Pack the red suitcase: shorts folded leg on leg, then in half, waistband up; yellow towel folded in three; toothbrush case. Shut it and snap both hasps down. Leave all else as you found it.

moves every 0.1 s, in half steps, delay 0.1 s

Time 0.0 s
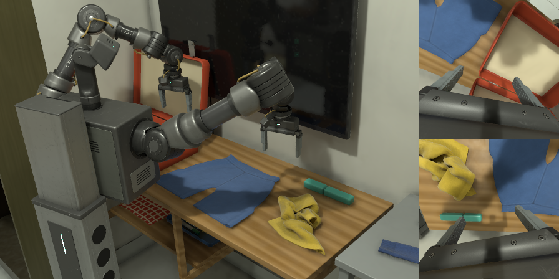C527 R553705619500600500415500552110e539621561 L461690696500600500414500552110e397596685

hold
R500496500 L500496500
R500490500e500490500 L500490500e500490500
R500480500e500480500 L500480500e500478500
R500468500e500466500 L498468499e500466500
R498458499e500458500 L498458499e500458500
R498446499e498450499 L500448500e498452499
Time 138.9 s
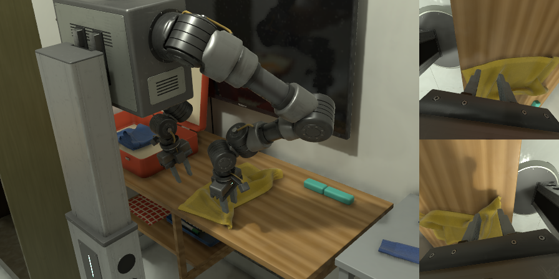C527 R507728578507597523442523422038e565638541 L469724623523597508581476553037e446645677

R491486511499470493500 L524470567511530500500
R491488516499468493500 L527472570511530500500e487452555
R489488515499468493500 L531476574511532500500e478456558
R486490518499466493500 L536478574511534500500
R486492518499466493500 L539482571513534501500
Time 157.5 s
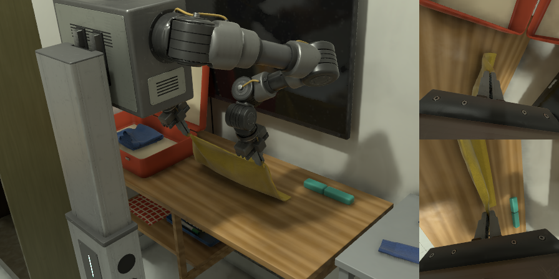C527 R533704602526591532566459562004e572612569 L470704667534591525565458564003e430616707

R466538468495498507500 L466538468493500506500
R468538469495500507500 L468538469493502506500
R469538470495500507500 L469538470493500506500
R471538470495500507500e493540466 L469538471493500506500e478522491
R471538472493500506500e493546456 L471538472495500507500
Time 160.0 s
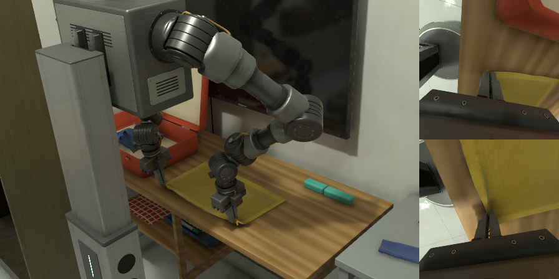C527 R509742579510598514571483568004e560642550 L446742644515598510571483569003e417642695

R500500500
R498502499 L500502500
R496508498 L496508498
R495512496 L495512496
R497510497 L495510496
hold
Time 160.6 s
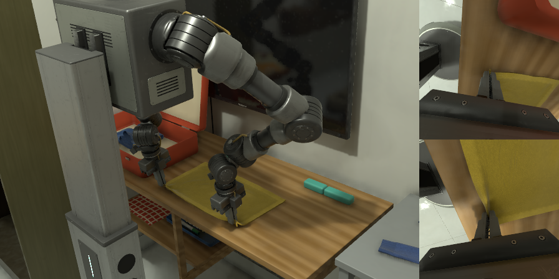C527 R508743578510598514571483568004e559643550 L445743643515598510571483569003e417643694

hold
R500500500500500500534 L500500500500500500535
R500498500 L500498500
R500496500 L500496500
R500492500 L502492501
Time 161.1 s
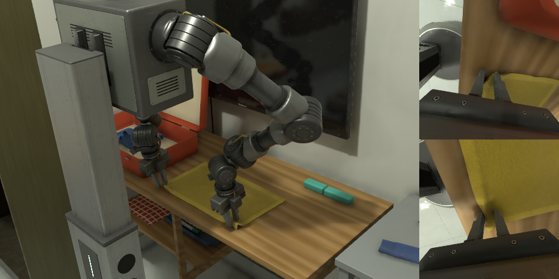C527 R508743578510598514571483568030e559643550 L445743643515598510571483569028e417643694

R500486500 L502486501
R500476500 L500476500
R500466500 L498466499e502486510
R500456500 L500458500
R500456500 L502456501
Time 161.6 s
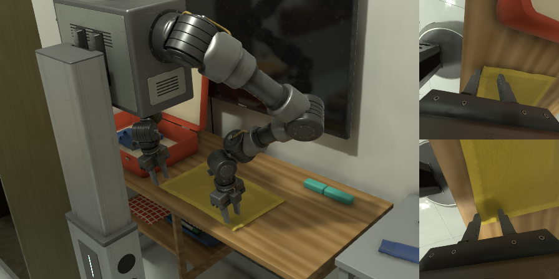C527 R508737578510598514571483568038e561641550 L446737643515598510571483569038e417640696

R500464500500504500500 L502462501502506501500
R500476500500510500500 L506470502502510501500
R499486502501516503500 L517478507504518502500
R500492504503522503500 L530482511504522500500
R499494506505526504500 L548482514506526501500
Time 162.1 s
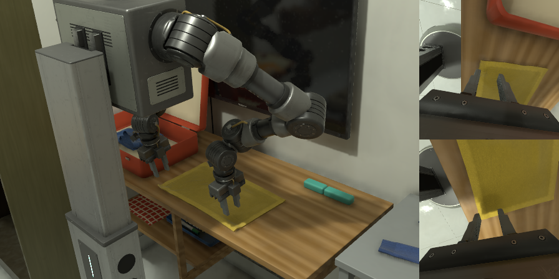C527 R508731579510598514576483563038e561640550 L447731644515598510576482563038e419639697

R499494508505528504500 L563482516506528501500e558476501
R499494513505528504500 L578484520506528501500e567470500
R500494515505528504500 L589488525506530501500
R500496520505530504500 L597490526506530501500
R498496521504532506500 L600490525506532501500
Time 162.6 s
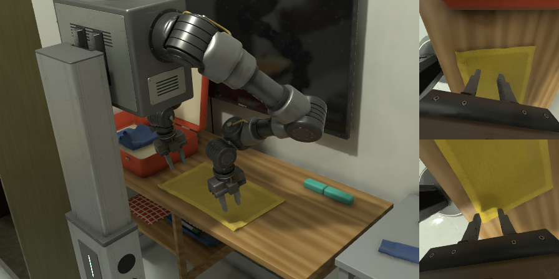C527 R508730582510598516590484541038e560642548 L467727649518598511589479540038e434631697

R498498521504532506500 L594492520506532501500
R497498523504532506500 L589494516506534501500e560472486
R495500522504532506500 L578498511507532505500
R493500525504534506500 L570500508508532508500
R493500527502532505500 L565500506509532510500
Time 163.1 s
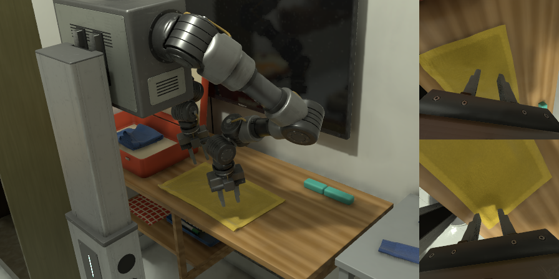C527 R508730586509598516598488518038e559644548 L485726653518598511596480517038e446626695

R489500530502532505500 L563500505509532510500
R489500532502532505500 L561500504509530510500
R487500536504532506500 L559500504509528508500
R487502536504530506500 L556502502508528508500
R487502536502528505500 L552504500508528508500
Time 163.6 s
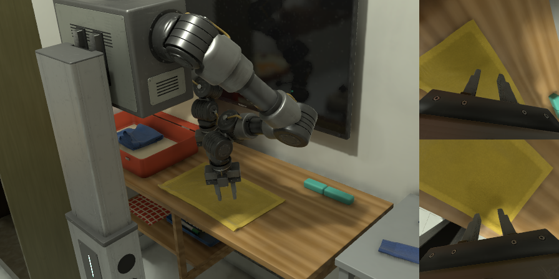C527 R505730594509598516599492492038e554647552 L499726654514598514599487492038e459623687

R487502536502526505500 L548504501508526508500
R487500536502524505500 L546502500508524508500
R488502534502524505500 L540504498506522507500
R487502531502522505500 L536504496506520507500
R487502529502520505500 L530506495506518507500
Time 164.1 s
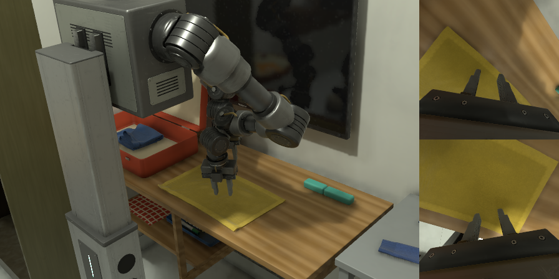C527 R502730603508598516595497470038e549650558 L511727654510598517595495470038e470621676

R488502528501516503500 L530504495505516504500
R492502525501514503500 L524504495505514504500
R491502520501512503500 L519504497503512503500
R496502514 L512502498
R498500506
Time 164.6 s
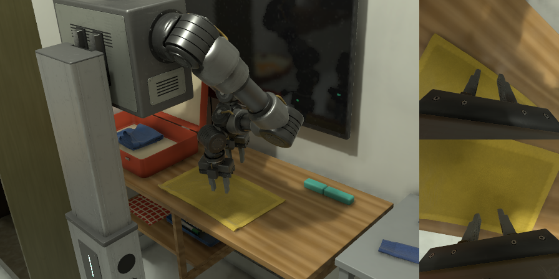C527 R500731608507599516591500460038e546652561 L516728653508598519592500460038e474621670

hold
hold
hold
B500500496
B500500485
B500500468
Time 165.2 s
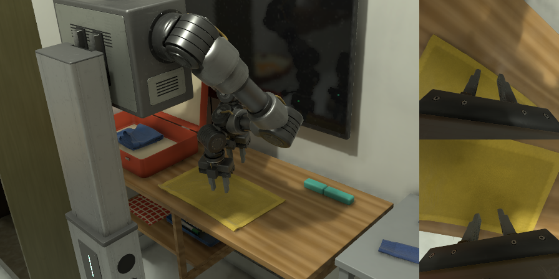C527 R500731607507599516591500458038e546652559 L518728652509598519591500458038e476620669

L502500496500502500500 B500500452
R502500496500502500500 B500500439
L502500494 B500500431
B500500426
B500500428
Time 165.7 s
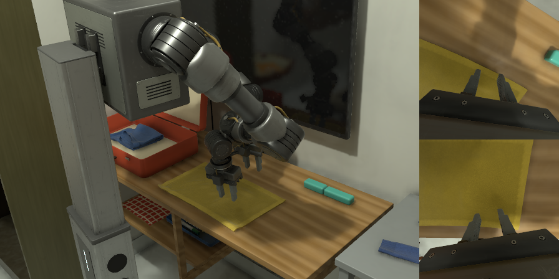C527 R507731594510599514581500442038e543652541 L533728635512598516581500442038e492620661

B500500431
B500500441
B500500454
B500500470
L498500504 B500500487
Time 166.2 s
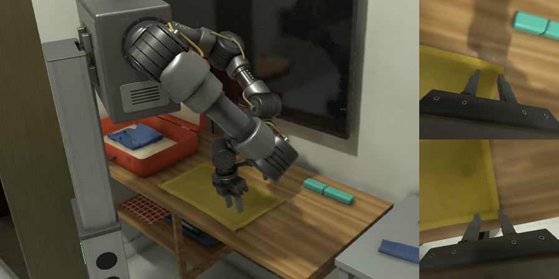C527 R511731578513599512567500426038e535652518 L545728612515598514567500426038e512621646

R498500504 L498500506
hold
hold
hold
hold
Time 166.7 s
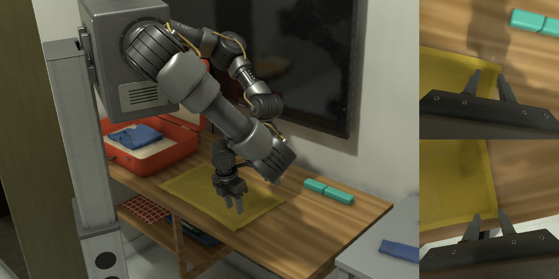C527 R511731577513599511566500425038e533652515 L545728612516598513566500425038e513620644

R500504496 L503504497
R500508496 L506510496
R499516491 L510518491
R501522487 L514526487e490526472
R500530485500498500500 L517534486e484536467
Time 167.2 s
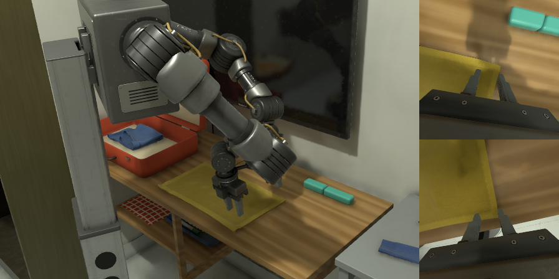C527 R511734576513599511566500425038e533652514 L547731610516598513566500425038e513623641

R502534486 L514540487e481540464
R499536491 L510540491501498498500e480542465
R500536496 L506542496e478540471
R498534499 L503540499e479536474
R500530500 L500536500500500500500e481528472
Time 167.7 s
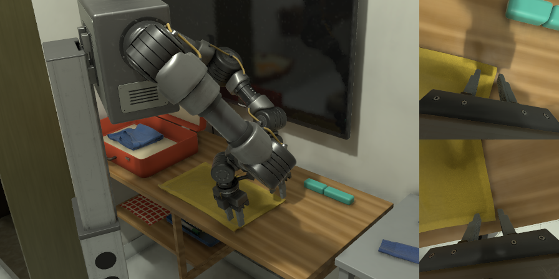C527 R511741574513599511567500426038e532653511 L549740608516598514567500426038e509630635

R499522502 L500528500e486520477
R500516500 L500520500e490514483
Le497508492
R500504500 L500504500
hold
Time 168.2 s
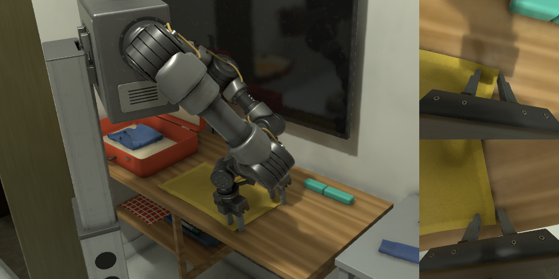C527 R511745574513598512567500426038e532653511 L549745608515598514567500426038e506635630

hold
R500504500500500500497 L500502500500500500497
L500504500
hold
R503504499498500499497 L500504500500500500497
hold
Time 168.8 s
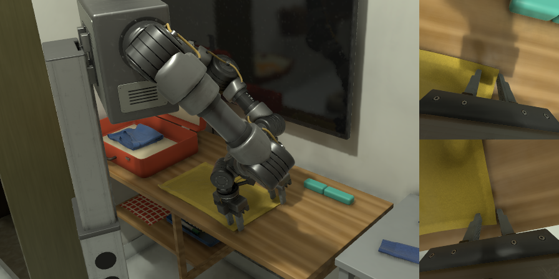C527 R511745574512598512567501426032e532653511 L549745608516598514567500426034e506635630

R503504499498500499497 L500504500500500500497
hold
R503504499500500500497 L500504500500500500497
hold
R503504497499500497497 L500504500500500500497
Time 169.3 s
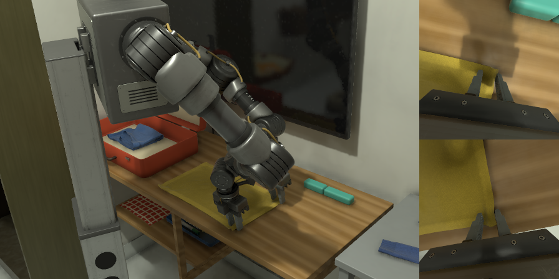C527 R511745574512599512567501426027e532653511 L549745608515598514567500426028e506635629

hold
R503504497498502499497 L500504500500500500497
hold
R503504497498500499497 L500504500500500500497
hold
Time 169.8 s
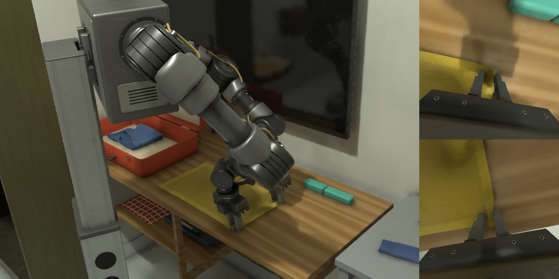C527 R511745574512599512567501426019e532653511 L549745608516598515567501426021e506635629

R503504499498500499497 L500504500498500499497
hold
R503504497500500500497 L500504500500500500497
hold
R503504497501500498497 L499504502500500500497
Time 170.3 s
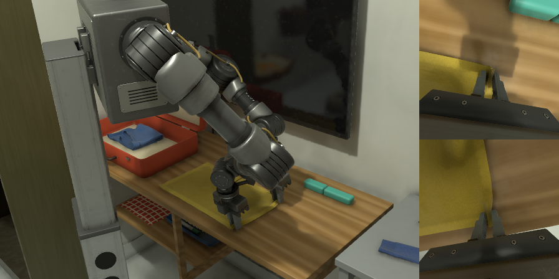C527 R511745574512599512567501426014e532653511 L549745608516598514567500425016e506635630

hold
R501504498498500499497 L499504502500500500497
hold
R502504496498500499497 L500504500499500502497
hold
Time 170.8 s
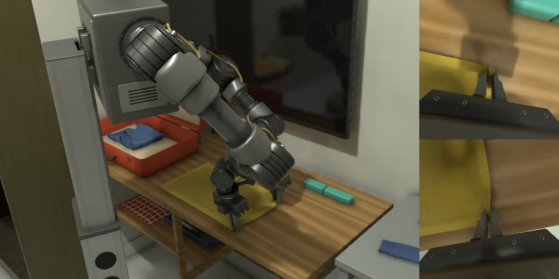C527 R511745574512598512567501426005e532653511 L549745608516598514567500425008e506635630

L499504502500498500497
hold
hold
R503504499498500499507
hold
